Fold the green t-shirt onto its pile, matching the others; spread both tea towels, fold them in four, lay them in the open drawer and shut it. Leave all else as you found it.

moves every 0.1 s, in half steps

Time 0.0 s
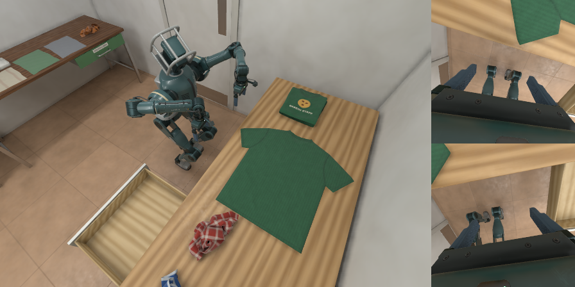C555 R475725423501600500449500414110e400667419 L534727491500600500450500414110e531682566

hold
R501482478498500496500 L512478509498500496500
R502456444496500492500 L533446523496500492500
R500436420493500488500 L545422532493500488500
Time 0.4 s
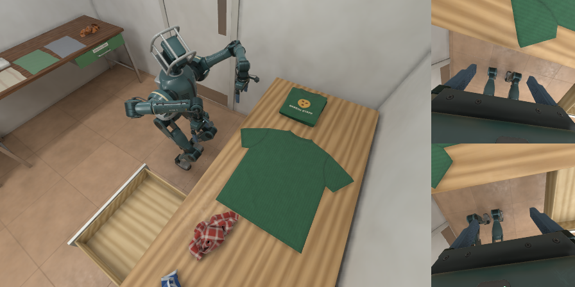C555 R475719416505600498449501414110e398668418 L539720494504600498450500414110e530681568

R500432414491500486500 L550416536491500488500
R502432412491500486500 L552414536491500488500
R502432412491500486500 L552414536491500488500
R502432412489500486500 L550416536493500486500e481470519
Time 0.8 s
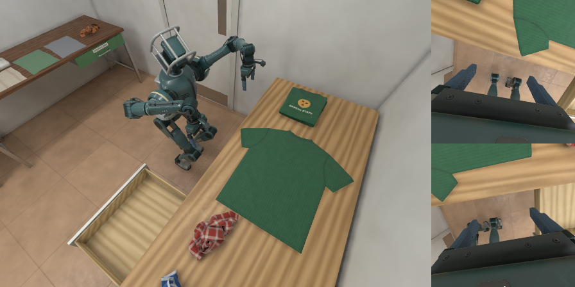C555 R475705397515599493450501414110e397669418 L549703502512599492450500414110e528676574

R502432414489500486500 L550416536493500486500
R502432414491500486500 L550414534493500486500
R504432414491500486500 L552416534493500486500
R502432412491500486500 L550418534491500486500
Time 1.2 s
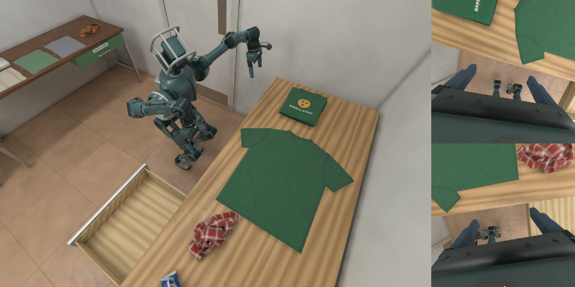C555 R476690379524596487450501413110e401668418 L560685509522597488450500414110e524671576

R502432412491500486500 L550416536491500486500
R501450436494500490500 L537438526
R501476470 L519470511498500496500
R502494492498502498500
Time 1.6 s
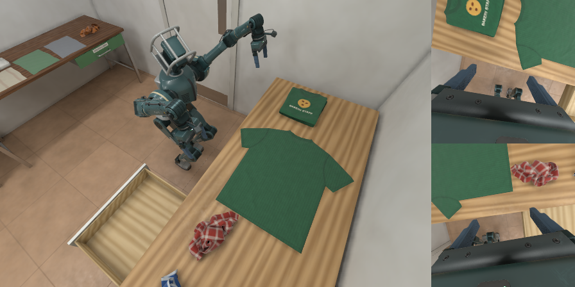C555 R476682369529594484450501413110e409667419 L566674513526595484450500414110e521667574

hold
hold
B501498500
L500500500 B503494499
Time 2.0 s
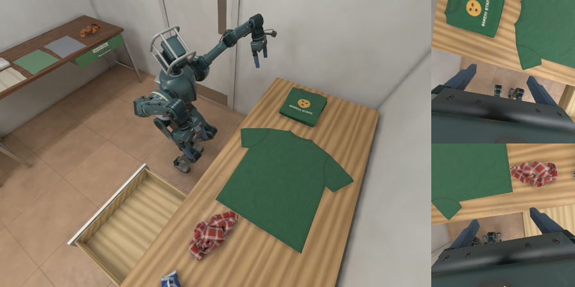C555 R476682368530594483450500414110e409667419 L566675513527595484450500414110e521668574

B505489498
B508483497
B511477496
B513472495
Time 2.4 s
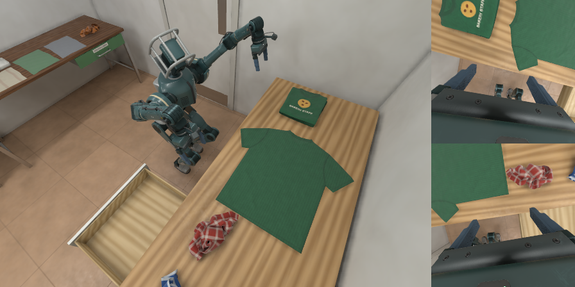C555 R474682359530594483449500414110e407667412 L565674503526595484449500414110e521668566

B515468494
B516465494
B517463493
B517462493
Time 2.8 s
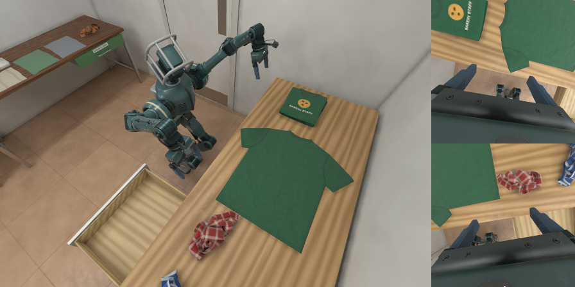C555 R469682342529594482447500415110e404667397 L563675484526595484447500415110e520668549

B517463493
B517463494
B517465494
B515468494
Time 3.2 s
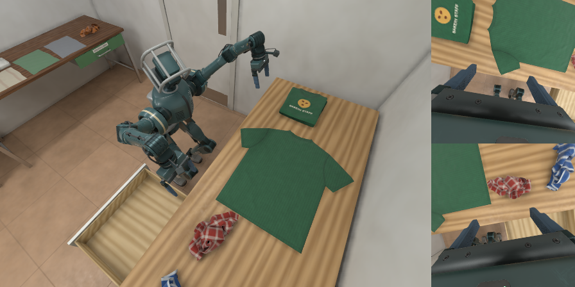C555 R464682325529594482445500416110e400667380 L560674465526595483446500416110e518668530

B513472495
B511477496
B509481497
B506487497
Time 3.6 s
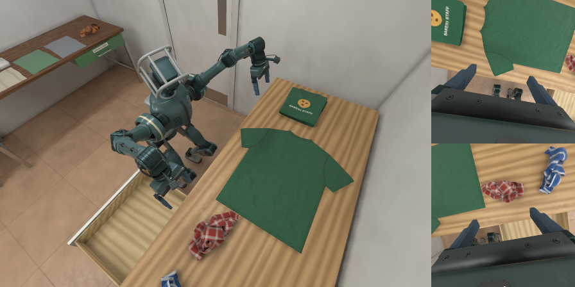C555 R461682314529594481445501417110e397667369 L559675453526595483445500417110e517667517

B503493499
hold
hold
hold
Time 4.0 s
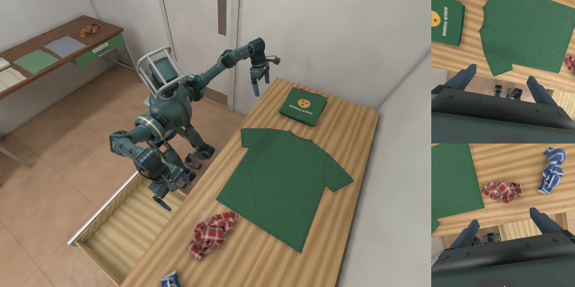C555 R460682313529594481444500417110e396667367 L558675452526595483445500417110e517667515

hold
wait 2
R496498498
R488498497500500498500
R478496493500502496500
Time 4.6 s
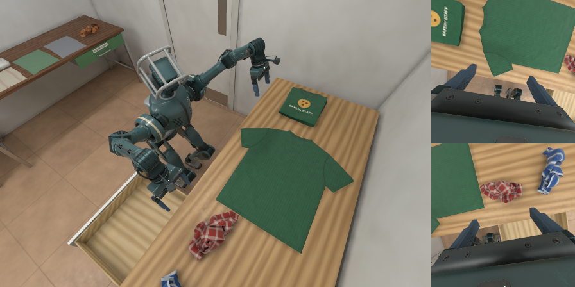C555 R459681313529594481444501417110e395667367 L558675452526595483445500417110e517668515

R470494489500502496500
R461492486500502494500
R453492484500502494500e462504502
R445494484500502492500e454504502
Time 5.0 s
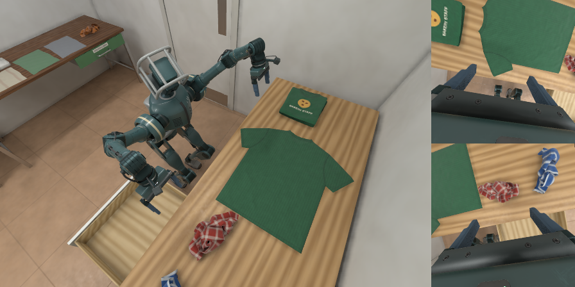C555 R450680310533592481443503418110e389668367 L558674452526595483445500417110e517667515

R439496485500502490500e448510500
R433500483502502490500e444518500
R429506483501502488500e442522499
R429510483503500486500e440528499
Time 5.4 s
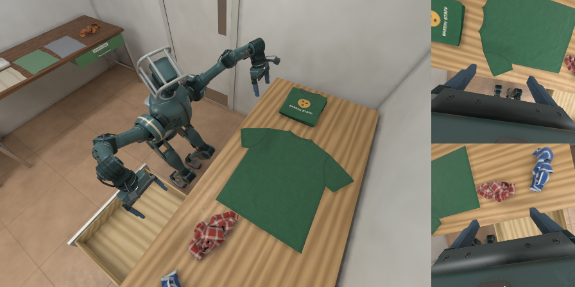C555 R438680307539590481443508418110e377671367 L558675452525595483445500417110e517668515

R429518485503498486500e438534499
R431526487503496484500e436540499
R438532491503496482500e438550495
R446538492505494482500e444558494
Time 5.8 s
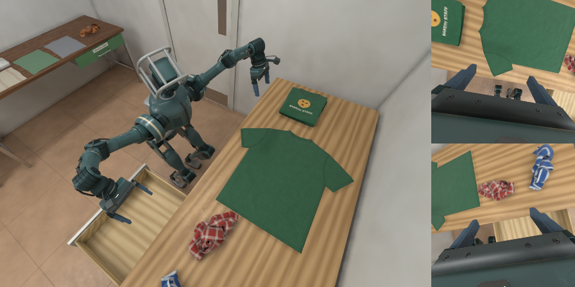C555 R423686303552584484447518417110e364680366 L558674452525595483445500417110e517668515

R458546496505490482500e452562492
R470552499505486480500e458570490
R486554503505482478500e466578490
R504556508505478476500e477580485
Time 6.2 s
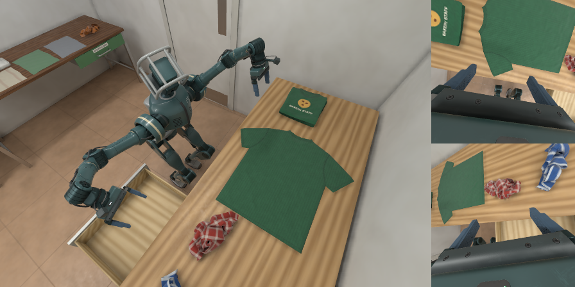C555 R418697303566575494460528413110e355695364 L558674452526595483445500417110e517668515

R523558513503476476500e487582483
R542566510505478478500e503590478
R564584501509488484500e523594469
R585606486516500491500e543598466 Le500502498
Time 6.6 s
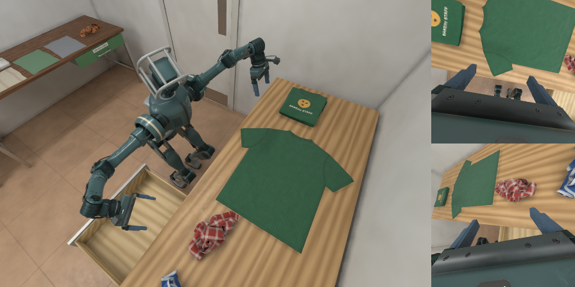C555 R428713305576565506475538411110e355713359 L558675452526595483445500417110e517668515

R605622479518510499500e562596463
R628616486516508505500e583584464
R640604504508500508500e589566470
R651574521498490508500e597544474
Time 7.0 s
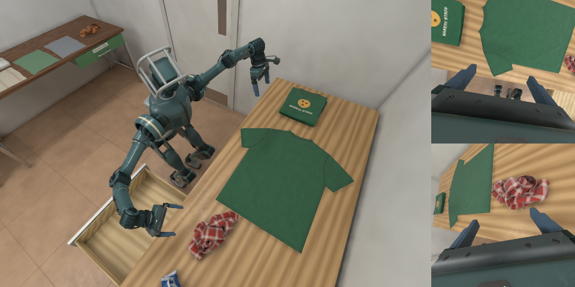C555 R455736304573567511472544415110e371731352 L558674452526595483445500417110e517668515

R652548537490482508500e601526478
R654528551484476509500e605508481
R645516564478468511500e602492488
R623514573476460511500e590480492
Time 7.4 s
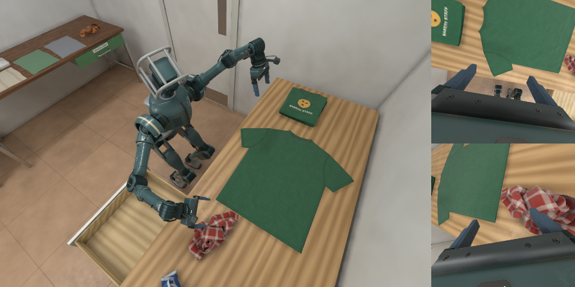C555 R486741316565574516487532406110e393733348 L558674452526595483445500417110e517668515

R591520574477454513500e574476497
R569526575477450515500e560470499
R553526570479448517500e556462502
R543524564479448517500e554460504
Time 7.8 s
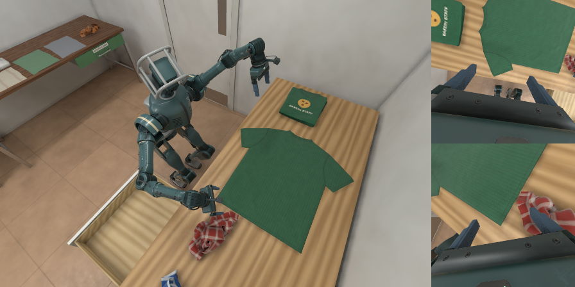C555 R499746329552582523515518403110e407727348 L558674452526595483445500417110e517668515

R533520557479452515500e548460504
R524516549479454515500e544462506
R518512539479456515500e542458510 Le500502500
R513508531481460517500e541454512
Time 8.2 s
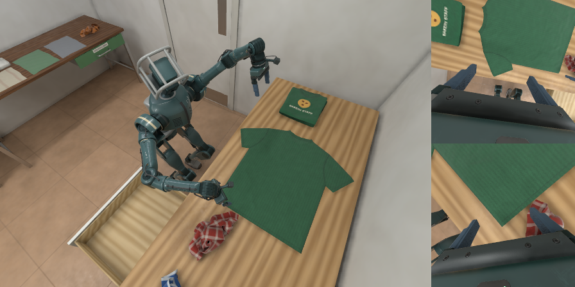C555 R505749340532592523548505413110e417719350 L558674452526595483445500417110e517668515

R507506522481464515500e536456510
R503502516481468515500e531458513
R498500510483470515500e529462513
R498496506483472515500e525464515
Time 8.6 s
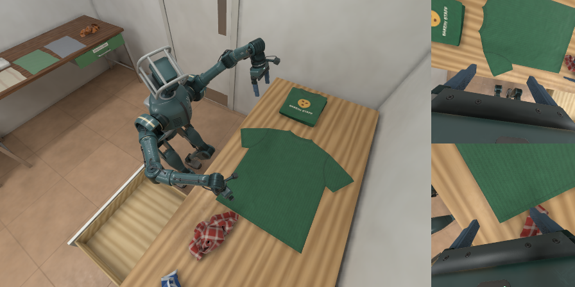C555 R505750343517597516567501426110e423710353 L558674452526595483445500417110e517668515

R496492500485476513500e521460515
R494492496484478511500e517464513
R492490494486482511500e515464513
R492488494488484511500e513472511
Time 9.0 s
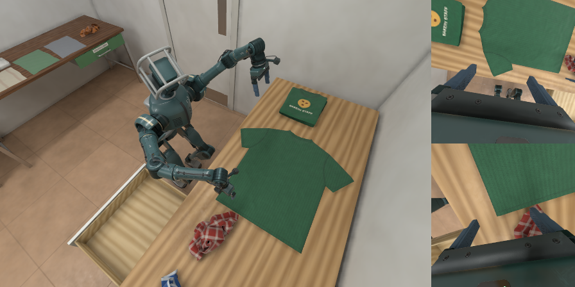C555 R504748343507599508577499437110e427702356 L558674452526595483445500417110e517668515

R492488492490486508500e510478510
R494490492490488508500e509476512
R494492494492492506500e508478510
R496492496494494506500
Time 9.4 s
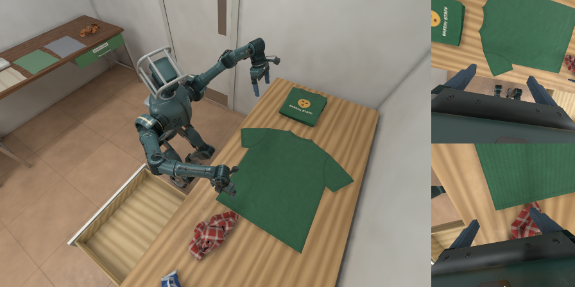C555 R502745341502600502582500443110e429697358 L558675452525595483445500417110e517668515

R496494494496496504500
hold
R498500498498498500500
R500500500
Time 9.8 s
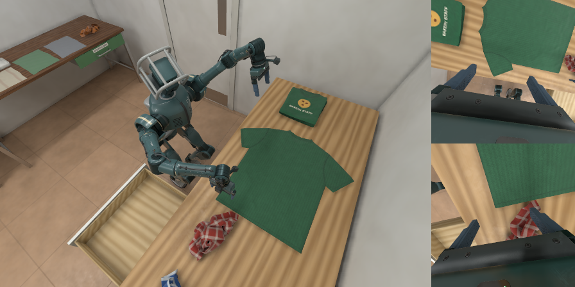C555 R502745341500600500583500445110e429697358 L558674452526595483445500417110e517668515

hold
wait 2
L500500498
L498500494496500500500
L495500486492502502500
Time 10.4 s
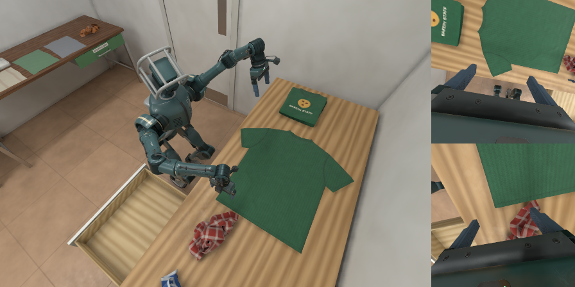C555 R502745341500600500583500445110e429697358 L558674451525595481445498417110e517668515

L493500480486502505500e500498508
L491498470482502507500e498500510
L486494465476504507500e503500514
L480492457470504511500e505504514
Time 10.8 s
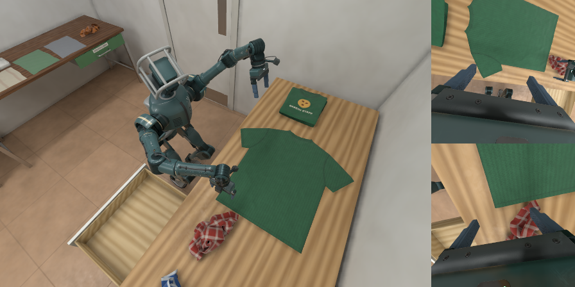C555 R502745341500600500583500445110e429696358 L556674445520592467443484419110e518668517

L474490451467504515500e503506518
L470482447461502520500e503504518
L463474444457502524500e503504522
L457466444453500528500e505506524
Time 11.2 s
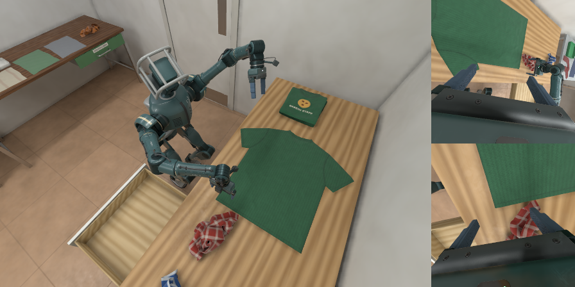C555 R502745341500600500583500445110e429697358 L549670434507581442447454429110e518669520

L453456444449500534500e507508526
L452444448448498540500e507510526
L452430454446496548500e507510528
L452420462444496556500e505510528
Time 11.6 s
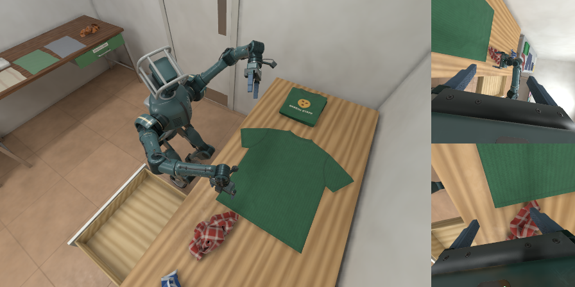C555 R502745341500600500583500445110e429696358 L540660424491558419464422449110e519670525

L461410472445494564500e505510530
L473402485445492570500e505512532
L488396497447490578500e505514532
L506396510450490586500e505516534
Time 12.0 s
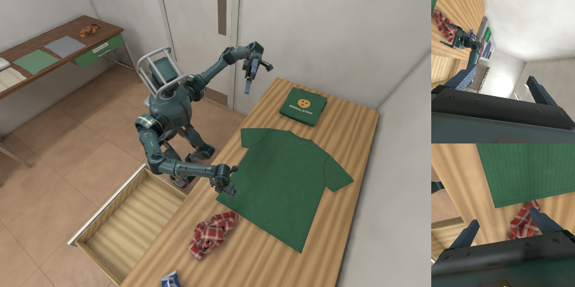C555 R502745341500600500583500445110e429697358 L535637420479507402520403489110e520672532

L527400521450490592500e505514534
L547410532452488596500e503516534
L570428541456488602500e503518534
L588452548461488606500e503518534
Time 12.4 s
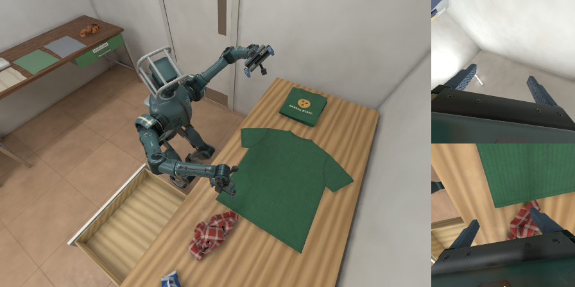C555 R502745341500600500583500445110e429697358 L546620427499465406577440521110e521675539

L602478550465488612500e503518532
L598510534469492613500
L578540501471500617500
L553568470475506619500e521522479
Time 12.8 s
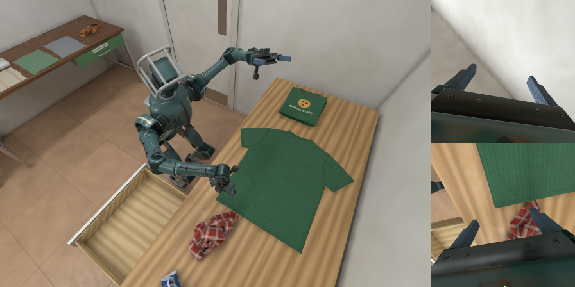C555 R502745341500600500583500445110e429697358 L564624432536459416593522529110e522679543

L532592453479510619500e527526467
L518610449483508617500e524528465
L504622456489504615500e523528467
L492638462495500612500e521526469
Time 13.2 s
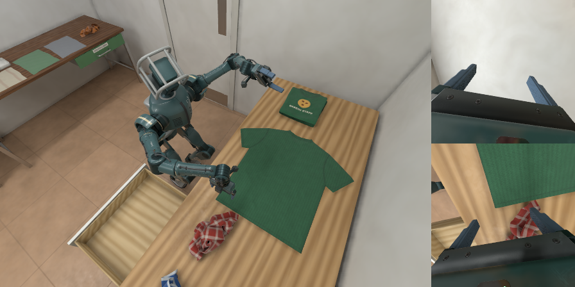C555 R502745341500600500583500445110e429697358 L566647422555489417546587519110e527685536

L493658476505492604500e517524477
L504692496522482597500e511520485
L511712522540476586500e506514496
L506716548549474578500e504510502
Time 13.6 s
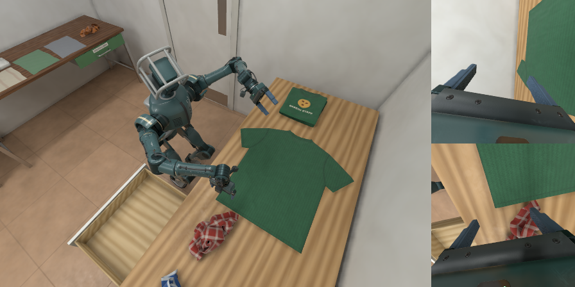C555 R502745341500600500583500445110e429697358 L566687423557541429479591536110e530689533

L493700566551474570500e502508506
L477680577551476564500e502506506
L467652580549480558500e500504506
L458630582546482554500e500504504
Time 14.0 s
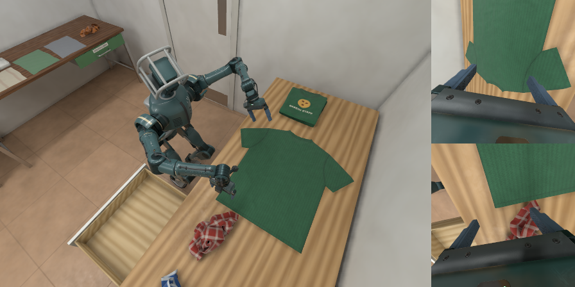C555 R502745341500600500583500445110e429696358 L561723439538583460437555555110e530691535

L453608580542482548500e500504504
L451584574538486540500e502506504
L453568568536488536500e502504502
L459552560529490533500e500502502
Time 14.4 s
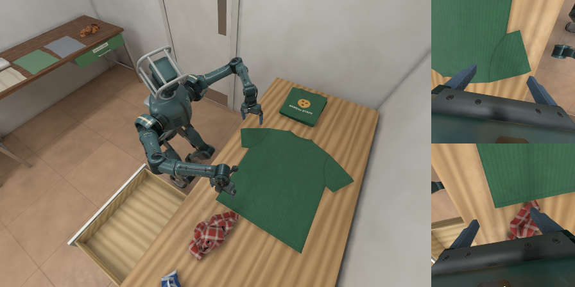C555 R502745341500600500583500445110e429696358 L551740454514598487420519557110e531692536

L466538548525492525500e500502502
L472526539519494519500e500502502
L477518527515496515500
L487510517508498510500
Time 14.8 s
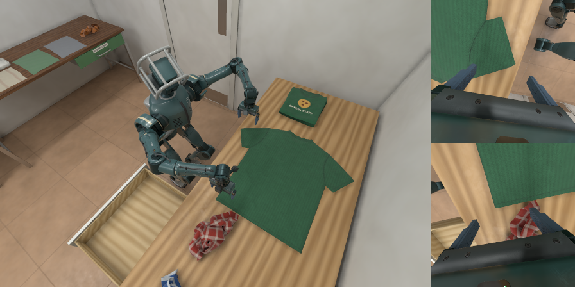C555 R502745341500600500583500445110e429697358 L545745462501600499417501555110e531692536

L494504506504500504500
hold
hold
R498518500500500500486 L500518500500500500486
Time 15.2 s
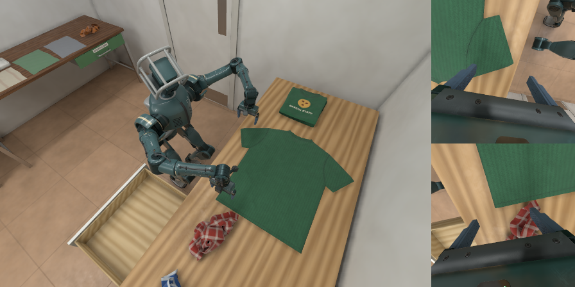C555 R502745341500600500583500445110e429697358 L545745462500600500417500555110e531693536

R498534500500500500472 L498536502500500500472
R498544500 L498544502
R498544500500500500469 L500542502500500500470
R498544500e496512494 L498544502
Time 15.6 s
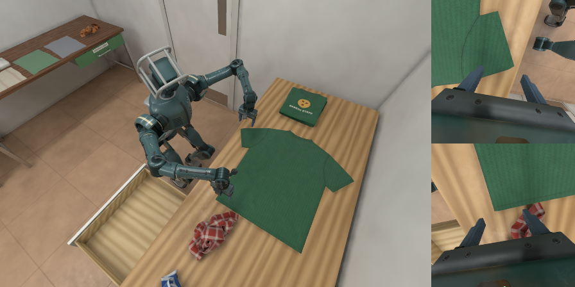C555 R502754341500600500583500445077e428700357 L544754463500600500417500556076e532696537

R498544500500500500473 L498544502500500500474
R498542500 L498542502
R498544500500500500477 L498542502500500500478e502512502
R498544500 L498542502e502510502
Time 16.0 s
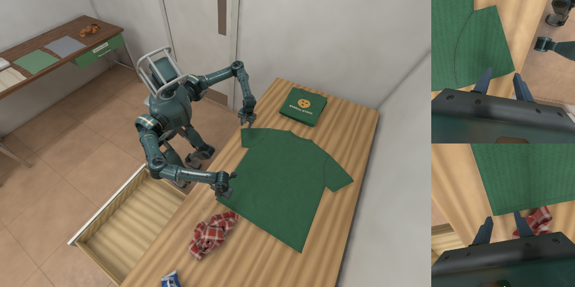C555 R501763341500600500583500445042e428703356 L544763463500600500417499556042e533699537

R498542500 L498544502e502510504
R498540500 L500540502
R498538500 L500538500
R500536500 L500536500
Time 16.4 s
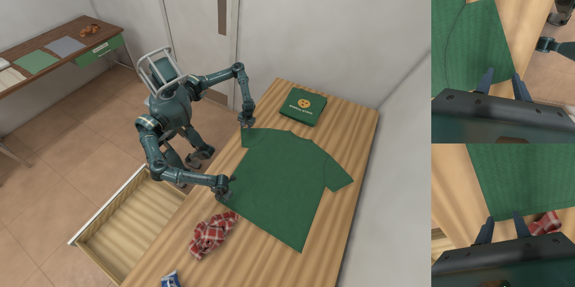C555 R501771341500600500583500445041e428707355 L544771463500600500417499556041e533702537

R500532500 L500534500
R500520500 L500522500
hold
hold
hold
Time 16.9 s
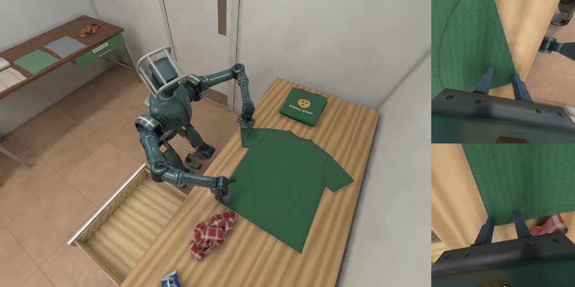C555 R501775341500600500583500445041e428709355 L544775463500600500417500556041e534704536

R500502500 L500500500
R500504500 L500504500
R500506500 L500506500
R500506500 L500508500
